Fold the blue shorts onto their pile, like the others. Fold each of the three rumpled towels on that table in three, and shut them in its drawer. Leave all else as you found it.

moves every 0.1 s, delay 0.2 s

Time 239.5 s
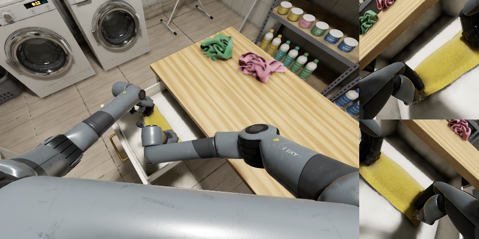C562 R483696318479597485577526559005t517535624i524558624m506557624r486558621e550602284 L457695361478597486417474450005t517464624i524442625m506443625r486442621e422609279 E505562

R491499494 L490499493
R492499494 L490500493
R492499494i500499500 L490501493m500500501
R491499494m500500499 L491501494
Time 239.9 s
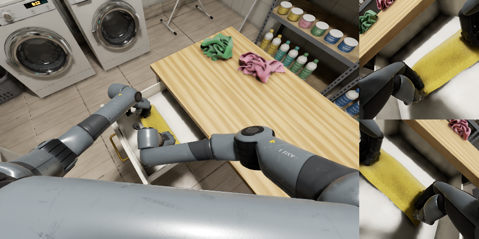C562 R480696315479597485577526559006t517536624i524558625m506558625r486558621e548603283 L452695358478597486417474450005t517464624i524442625m506443624r486442621e419609276 E505562

R491499494 L490502493
R491500494 L490501493
R491501494 L490502493
R491501494m500499500 L490502493
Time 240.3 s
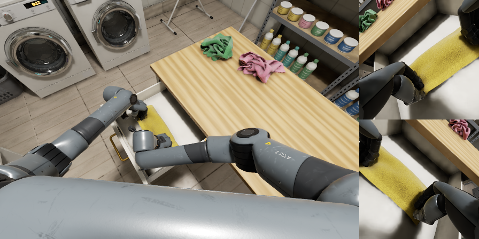C562 R476695313478597485577526559006t517535624i524557625m506558624r486558621e545603281 L448695355478597486417474450005t517464624i524442625m506443625r486442621e416609273 E505562

R491501494 L490501493
R494501496 L493501495
L497501498
hold
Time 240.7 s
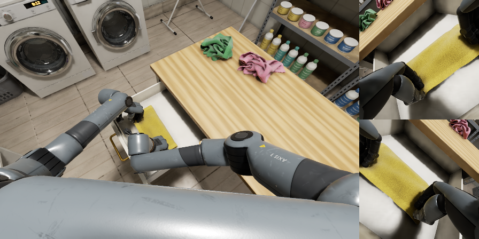C562 R472696310478597485577526559005t517536624i524557624m506557624r486558621e541604280 L444696352478597486417474450005t517464624i524442625m506443625r486442621e413609270 E505562

hold
hold
Lm500499500
hold
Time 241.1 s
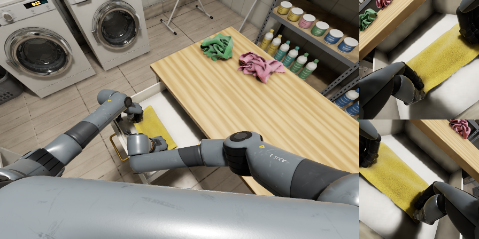C562 R472696310478597485577526559005t517536624i524557624m506557624r486558621e540604279 L443696352478597486417474450005t517464624i524442625m506443625r486442621e413609269 E505562

R500501499 L500501500
Rm500501501
R500501500 L500501500
R498501499 L499501499499500501500
R495502497498500502500 L496501497498500503500
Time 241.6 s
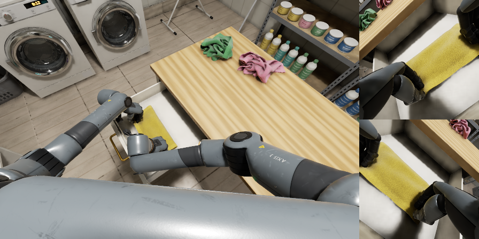C562 R472696310478597485577526559005t517536624i524557624m506557624r486558621e541604279 L444696352478597486417474450005t517464624i524442625m506443624r486442621e413609269 E505562

R493502495497500504500 L493501495497500504500
R493501495497500505500 L493501495497500504500
R493501495497500505500 L493500495497500505500
R493500495496500505500m500500499 L493500495496500505500
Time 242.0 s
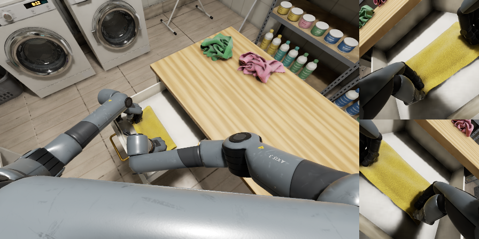C562 R470697309476596483576529558006t517535624i524557624m506558625r486558621e540604279 L442696351475595483418470451005t517464624i524442625m506442624r486442621e412609270 E505562

R492499495496500505500 L493500495496500505500
R492499495497500505500 L493500496497500505500
R494500496497500504500 L494500496497500504500
R497500498
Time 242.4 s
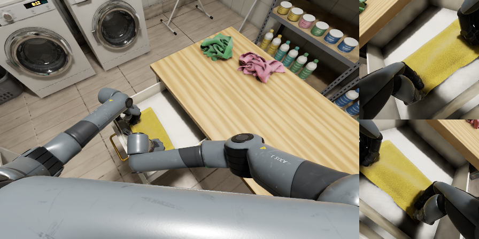C562 R466696306469593478573538556005t517536624i524557624m506557624r486558621e541605278 L439696349468592479421462452005t517464624i524442625m506442624r486442621e412608270 E505562

R499500499500500501500
Rm500500501
hold
R500499501 L500499500
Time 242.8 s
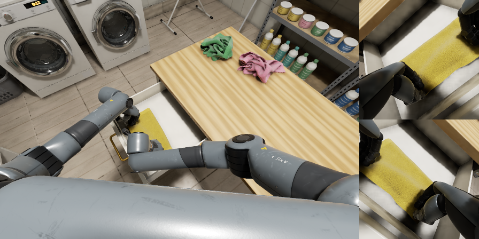C562 R464696305465591476572542555005t517535624i524557624m506558624r486558621e542605278 L437696348465591476422458453005t517464624i524442625m506442624r486442621e412608271 E505562

R501495501501500499500 L500495500501500499500
R502491501502500497500 L501490501502500498500
R503487502502501496500 L503486502503500496500
R504485503503501495500 L505484504503500495500
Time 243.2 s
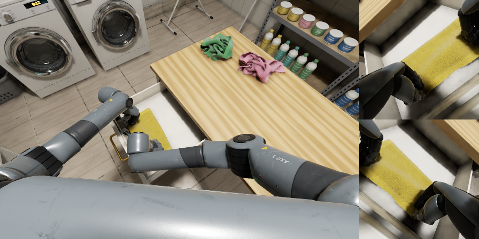C562 R465695305466591477572541556005t517535624i524557624m506557625r486558621e542605278 L437695348466591477422458453005t517464624i524442625m506442624r486442621e411608270 E505562

R508487506504500494500 L508486506504500494500
R511490508504500494500 L512489508504500494500
R515492511504500494500 L517492511504500494500
R517494512504500494500 L520494514505500494500
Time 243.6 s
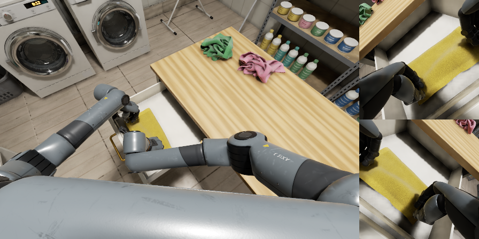C562 R467690307472594481575533557005t517536624i524557624m506557625r486558621e543604280 L440689350472594482419467451005t517464624i524442625m506442625r486442621e409607268 E505562

R518498512504500494500e505495507 L519496514504500494500
R516501510504500494500 L518499513504500494500
R514505509504500494500 L517504512504500494500
R513509509504500494500 L515509510504500494500
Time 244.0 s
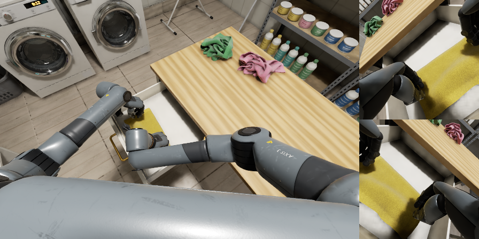C562 R474687312481597487578523559005t517535624i524557624m506557625r486558621e545602283 L448686355481597487417477450005t517464624i524442625m506442625r486442621e411608269 E505562

R511511507504500495500 L514511508504500495500
R508511505503500496500 L511511507503500496500
R506510504502500497500 L508509505502500497500
R504507503 L504506504
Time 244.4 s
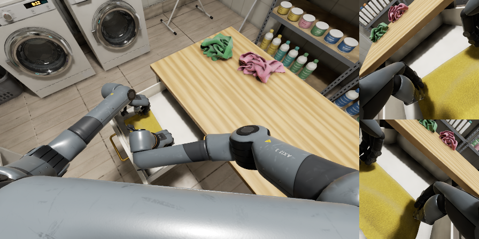C562 R480690316489599492579514560005t517536624i524557624m506557625r486558621e545602282 L454689359489599492415486449005t517464624i524442625m506442625r486442621e416609272 E505562

L502503501501500499500
hold
R500500499
hold
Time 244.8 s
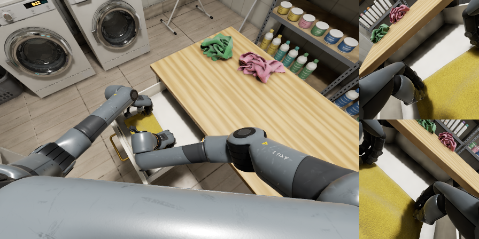C562 R482694317492600495579509560005t517536624i524557624m506557625r486558621e543603281 L457692362492600495415491449005t517464624i524442625m506442625r486442621e418610273 E505562

L500500500
hold
R500502500 L500501500
R500504500 L500503500
R500504500 L501505500
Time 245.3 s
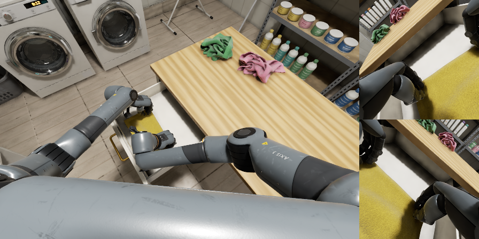C562 R482694317492600495579509560005t517536624i524557624m506557625r486558621e543603281 L457692362493600495415491449005t517464624i524442625m506442625r486442621e418610273 E505562

R500504500 L501505500
R500505500 L500504500
R500505500 L500504500
R500505500 L500504500
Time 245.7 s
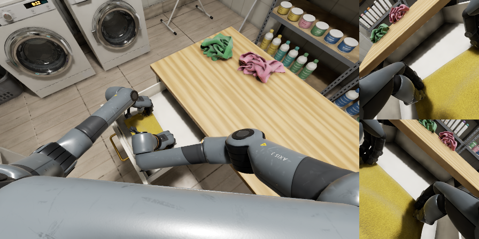C562 R482696317492600495579509560005t517536624i524557624m506557625r486558621e542603281 L458694362493600495415491449005t517464624i524442625m506442625r486442621e419610274 E505562

R501505500 L500505500
R500504500 L500505500
R500504500 L500505500
R500504500
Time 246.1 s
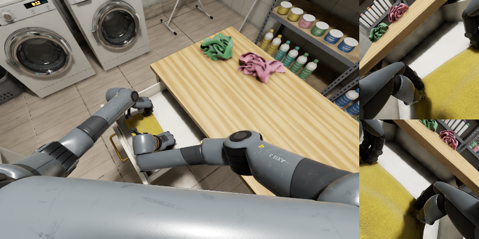C562 R482698317492600495579509560005t517535624i524557624m506557625r486558621e541604280 L458696362493600495415491449005t517464624i524442625m506442625r486442621e420610275 E505562

R500499500 L500499500
Rt500501500i500501501m500501500
hold
hold
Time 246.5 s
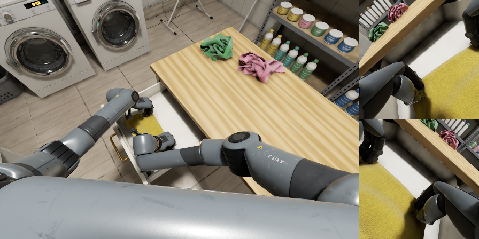C562 R482698318492600495579509560005t517535624i524557624m506557625r486558621e540604280 L458696362493600496415491449005t517464624i524443625m506443624r486442621e420610275 E505562

Ri500501500 Li500499500m500500501
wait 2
R500501500i500501500 L500502500
hold
R500501500
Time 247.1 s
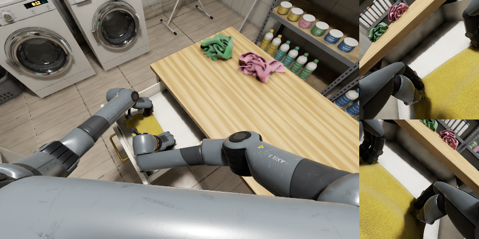C562 R482698317492600495579509560005t517536624i524557625m506558625r486558621e541604279 L458696362493600495415491449005t517464624i524443624m506443625r486442621e420610275 E505562

R501501501500500499500i500501500 Lm500499500
R505501503501500499500 L503502502i500499501
R508501505501500499500i500502500 L506502504501500499500
R510502507501500498500 L508501506501500498500m500499500
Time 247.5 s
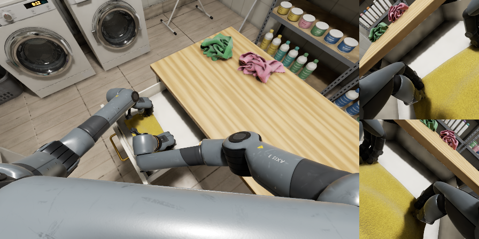C562 R482698318493600495579509560005t517536624i524557625m506558624r486558621e540604279 L458696362493600495415491449005t517464624i524443624m506443625r486442621e420610275 E505562

R510502508501500498500t499500499 L509501506501500498500
R510501507501500498500 L509502506501500498500m500498500
R510501507501500498500 L508502506501500498500i500498500
R510502507 L508501506501500498500m500498501
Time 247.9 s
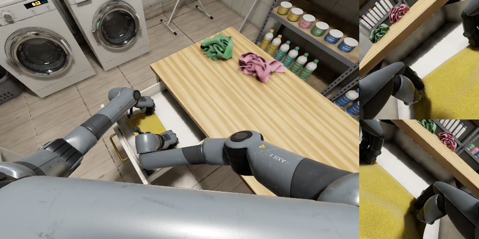C562 R486699320495600497580506560005t517536624i524558624m506557624r486558621e542604280 L461697364495600497414494449005t517464624i524443625m506443624r486442621e423610277 E505562

R510502507501500499500t501502500i500500499m500499500r500495500 L508502506501499498500
R510501507502500498500t501506498i500498499m500498499 L509502506502500499500t500499499
R511501507t501509498i500497499 L509501506502500499500m500498501
R511502508501500498500 L508501505501500498500i500498501
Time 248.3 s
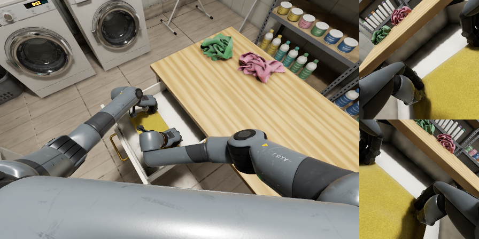C562 R490699323497600498580503561005t516536623i524557624m506557624r487557621e544604281 L464697367498600498415497448005t517464624i524443624m506443624r486442621e425610279 E505562

R510501508501500498500i500498500 L508502506501500498500
R509501507 L509501506501500498500i500499500m500499501r500502500
R510501507501500499500t501501499 L509501506501500498500t501496499i500502499m500501500r500505500
R510501507502500498500t501500500i500500501m500500501r500499500 L508502506501500498500t501495499i500503499
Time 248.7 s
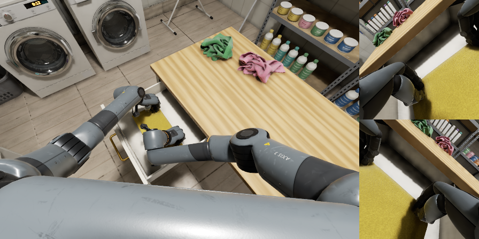C562 R495699326500600500580500561000t517543622i524555623m506555623r487553621e546604282 L467697369500600500414500448005t517464623i524442625m506442624r486442621e428609281 E505562

R510501507t500498501i500501501m500501501 L508501506
R510501507501501498500t500498501 L508501506501500499500r500502500
R509501507m500501501 L508501505502500498500i500501500
R506501504501500499500t500499501r500499500 L505501503t500499500
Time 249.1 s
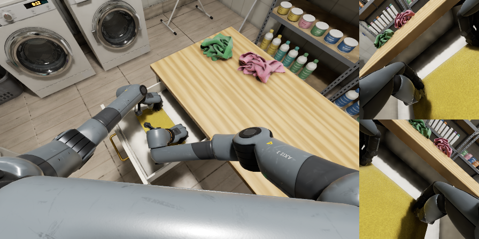C562 R499699329502600502579497561000t517541622i524555624m506554623r487552621e548603282 L471697371503600501414503448000t517461622i524445624m506444624r487447621e430609283 E505562

Rt500498501i500502501 Lt499500500r500501500
Lt500501500i500499500
Rr500499500
R500501500 L501500501t500501501
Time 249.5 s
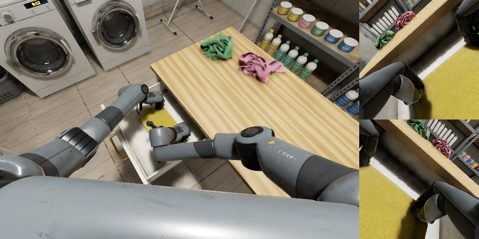C562 R502699331504600503580495560000t517540623i524555624m506554624r487551621e548603283 L473697372504600503415505448000t517461623i524446624m506444624r487448621e432608284 E505562

R499496499499500501500r500501500 L500496500499499501500t500502501i500498501r500499500
R497489498t500497501i500503501m500502501r500505500 L498490499t500503501i500497501m500497501r500495500
R496480497498500502500t500494500i500504500m500505500r499508500 L496481498499498502500t500504501i500496501m500497501r499492500
R494472496498499503500t500496500i500502500m500503500r499506500 L495474496498496502500
R494467495498497502500t500494500i500505500m500506500r499508500e518489512 L495468496498494502500t500505500i500495500m500496500r499493500
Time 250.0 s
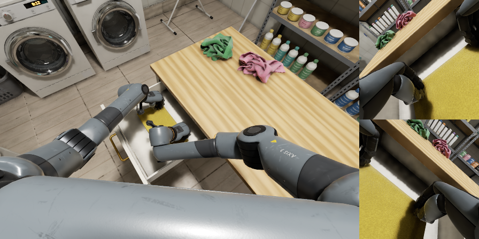C562 R501697330503600502580496560000t517539623i524556625m506555624r487552621e550603283 L473695372503600502415504447002t517462623i524444624m506443624r487447621e430609282 E505562

R494464494499495501500t500497500i500502500m500502500r500503500e517487513 L494464496499493501500t500502500i500499500m500499500r500498500
R495463494499493500500t500494500i501506500m500506500r499506500 L494462497500492501500t500506500i501495500m500494500r500495500
R497463494499491500500t500498500i500502500m500502500r500502500 L493462497500491500500t500501500i500499500m500499500r500499500
R498464494500490500500t500494500i501506500m500506500r499506500 L493463498499491500500t500506500i501493500m500493500r499494500
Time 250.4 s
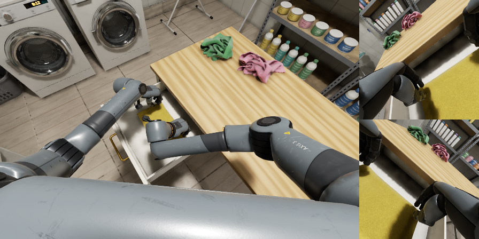C562 R498683328500600500577500564011t517533623i525561625m506561624r486561621e558599288 L470681370500600500420500441011t517467624i525439625m506439625r486439621e422610276 E505562

R499465494500491500500t500498500i500502500m500502500r500502500e515486510 L493465498499491500500t500501500i500499500m500499500r500499500
R500467495500491500500t500493500i501507500m500506500r499507500e514485510 L493469498500491500500t500506500i501494500m500494500r499494500
R502468496500491500500t500498500i500502500m500502500r500502500e516485508 L492475498500491500500t500501500i500499500m500499500r500499500
R505469496501491504500t500495500i500505500m500505500r500505500e522486504 L492479498499491500500t500506500i501494500m500495500r500495500
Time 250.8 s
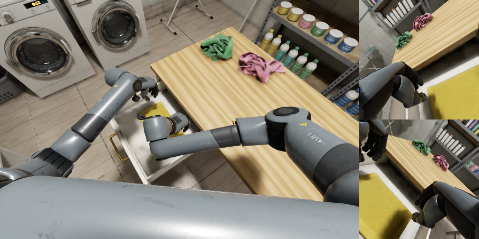C562 R497667325500600500568500574021t517528623i525565625m506566624r486566621e566593292 L467665369500600500429500430020t517471624i525435625m506434625r486434621e417611270 E505562

R508471496503492507500t500498500i500501500m500502500r500501500e530486501 L492481497498492501500t500501500i500499500m500499500r500499500
R512472497504492509500t500496500i500503500m500503500r500503500e534485498 L493482497498492501500t500505500i500496500m500496500r500496500
R515472498504492510500t500498500e538483495 L492483497498492501500t500501500i500499500m500499500r500499500
R519472500503493510500t500497500i500503500m500502500r500503500e541480491 L491484498498492501500t500504500i500497500m500497500r500497500
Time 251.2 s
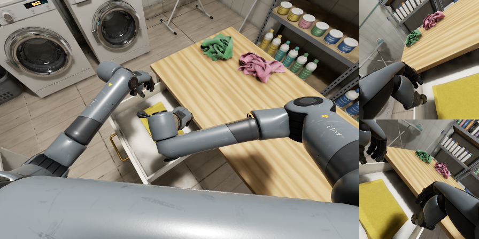C562 R499653323494600502557502582029t517524623i526570625m506570624r485570621e576587294 L463655368499600499439499421028t517475624i526431625m506431625r485431621e415611267 E505562

R522473500503493509500m500502500e543478487 L491485498498492501500t500501500i500499500m500499500r500499500
R526474501503492509500t500498500i500502500m500502500r500502500 L491485498498492501500t500503500i500497500m500497500r500497500
R529474502504492509500t500498500i500502500m500502500r500502500 L490485497498492501500t500501500i500499500m500499500r500499500
R532474503504492509500 L490486497498492501500t500503500i500498500m500498500r500498500
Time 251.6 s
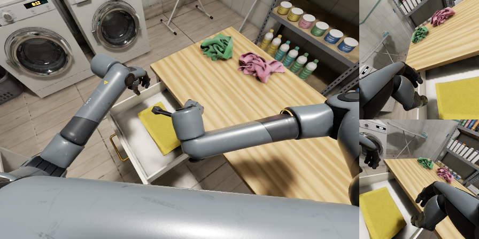C562 R506641323479598506547505588034t517521623i526572625m506572624r485573621e593578290 L459648367499600496449495414033t517478624i526429625m506429625r485428621e414611265 E505562

R535475503504492510500t500498500i500502500m500502500r500502500 L490488497498492501500t500501500
R538476505503492510500i500501500r500501500e542458455 L490489497498492501500t500502500i500498500m500498500r500498500
R541477506503492509500t500498500i500501500m500502500r500502500 L489489497498492501500i500499500
R544477507504493509500i500501500r500501500 L489491498498492501500t500502500i500498500m500498500r500498500
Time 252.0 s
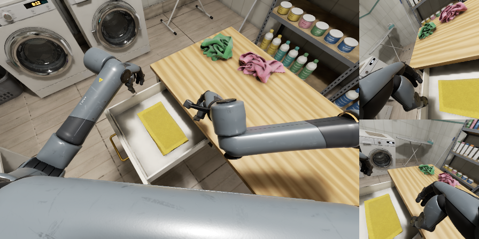C562 R520629324465593508535505594038t517520623i526574625m506574624r485575621e614566276 L455642365498600492460492408037t517480624i526427625m506427625r485427621e413611265 E505562

R546478507504493510500t500498500i500502500m500502500r500502500 L489492498498492501500i500499500
R549479508504492510500m500501500r500501500 L488493497498492501500t500502500i500498500m500498500r500498500
R551480509503492510500t500498500m500501500r500501500 L488495497498493501500
R548482508503493509500 L489496498499493501500t500502500i500498500r500498500
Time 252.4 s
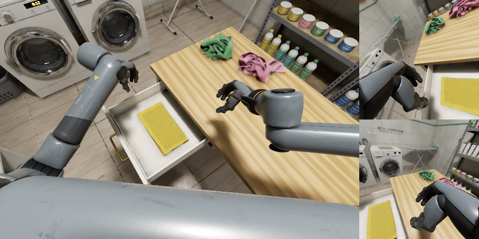C562 R538619327451587508523504597042t517518623i526576625m506576624r485576621e626546253 L450638364498599489472489405040t517481624i526425625m506425625r485425621e413611264 E505562

R543485508503494508500i500501500m500501500r500501500 L490497498499494501500m500499500
R532490506502495506500 L493499499499496501500
R522494504501497504500e499499491 L496500499499497500500
R514496503501498502500e500503494 L497500500499498500500
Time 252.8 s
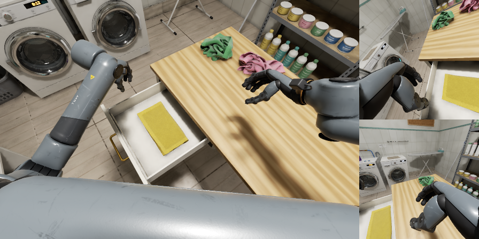C562 R556612330441580507513501599044t516516623i526577625m506577624r485577621e627533236 L445636363498599487482487403043t517483624i526423625m506423625r485423621e412611264 E505562

hold
hold
hold
hold
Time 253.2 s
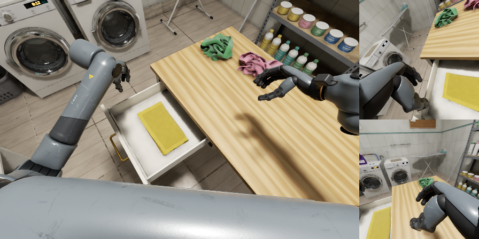C562 R565609332437577505508500600045t516516623i526577625m506578624r485578621e627532233 L443636363498599486486486402044t517483624i526423625m506423625r485422621e412611264 E505562

B500500498
L500500499 B502500492
B505500481
R501500500 L501500501 B509500468
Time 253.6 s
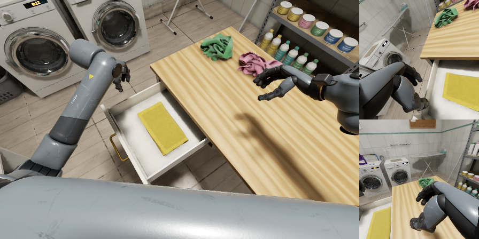C562 R565609332437577505508500600045t516516623i526577625m506578624r485578621e627532234 L444636363498599486486486402044t517483624i526423625m506423625r485422621e412611264 E505562

B511500457
R502501501500501501500 B514499448
L502500500 B516499440
R501500499 B518499433
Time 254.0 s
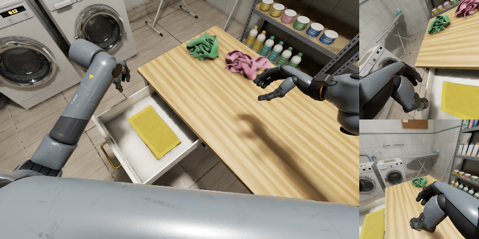C562 R565609332437577505509500600045t516516623i526577625m506578624r485578621e627532235 L444636363498599486486486402044t517483624i526423625m506423625r485422621e411611261 E505562

L501500500 B519499429
R501500500 B520498424
B521498421
B521498421
